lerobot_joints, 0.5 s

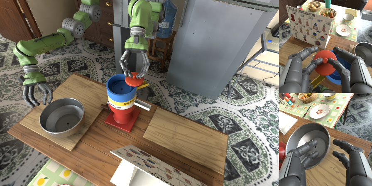R joints 13 9 57 35 57 -84 82, 717 -210 160, 58 40 -71, 36 -91 -21, 40, tips 19 -28 147, 18 28 146, -18 28 147, -18 -28 146. L joints -1 -25 96 65 29 -113 134, 591 219 359, 68 12 -72, 16 -99 -1, 40, tips 18 28 147, 18 -28 147, -18 -14 147, -18 13 147. Torso joints 731. Base. Camera 1056 337 807, -64 -12 -76, -25 97 5
{"right_j1.pos": 12.8, "right_j2.pos": 9.4, "right_j3.pos": 57.1, "right_j4.pos": 34.8, "right_j5.pos": 57.2, "right_j6.pos": -84.1, "right_j7.pos": 82.4, "right_grip.pos": 31, "right_thumb_x.pos": 18.5, "right_thumb_y.pos": -28.1, "right_thumb_z.pos": 146.6, "right_index_x.pos": 18.4, "right_index_y.pos": 27.5, "right_index_z.pos": 146.3, "right_middle_x.pos": -18.4, "right_middle_y.pos": 27.8, "right_middle_z.pos": 146.6, "right_ring_x.pos": -18.4, "right_ring_y.pos": -27.9, "right_ring_z.pos": 146.5, "left_j1.pos": -1.4, "left_j2.pos": -25.1, "left_j3.pos": 96.4, "left_j4.pos": 65.1, "left_j5.pos": 29.4, "left_j6.pos": -113.5, "left_j7.pos": 134.0, "left_grip.pos": 31, "left_thumb_x.pos": 18.3, "left_thumb_y.pos": 28.0, "left_thumb_z.pos": 146.9, "left_index_x.pos": 18.4, "left_index_y.pos": -27.7, "left_index_z.pos": 146.9, "left_middle_x.pos": -18.4, "left_middle_y.pos": -14.1, "left_middle_z.pos": 147.4, "left_ring_x.pos": -18.4, "left_ring_y.pos": 13.0, "left_ring_z.pos": 147.5, "t1.pos": 731.0, "forward.pos": 0.0, "left.pos": 0.0, "turn_left.pos": 0.0}

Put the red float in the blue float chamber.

{"right_j1.pos": 12.8, "right_j2.pos": 9.4, "right_j3.pos": 57.1, "right_j4.pos": 34.8, "right_j5.pos": 57.3, "right_j6.pos": -84.1, "right_j7.pos": 82.4, "right_grip.pos": 32, "right_thumb_x.pos": 18.5, "right_thumb_y.pos": -28.1, "right_thumb_z.pos": 146.8, "right_index_x.pos": 18.4, "right_index_y.pos": 27.9, "right_index_z.pos": 146.4, "right_middle_x.pos": -18.4, "right_middle_y.pos": 27.6, "right_middle_z.pos": 146.4, "right_ring_x.pos": -18.4, "right_ring_y.pos": -28.2, "right_ring_z.pos": 146.3, "left_j1.pos": -8.8, "left_j2.pos": -26.2, "left_j3.pos": 93.8, "left_j4.pos": 65.6, "left_j5.pos": 25.4, "left_j6.pos": -109.6, "left_j7.pos": 135.0, "left_grip.pos": 32, "left_thumb_x.pos": 18.3, "left_thumb_y.pos": 28.0, "left_thumb_z.pos": 146.9, "left_index_x.pos": 18.4, "left_index_y.pos": -27.5, "left_index_z.pos": 146.8, "left_middle_x.pos": -18.4, "left_middle_y.pos": -1.2, "left_middle_z.pos": 142.5, "left_ring_x.pos": -18.4, "left_ring_y.pos": 1.0, "left_ring_z.pos": 142.6, "t1.pos": 731.1, "forward.pos": 0.0, "left.pos": -0.1, "turn_left.pos": 0.0}
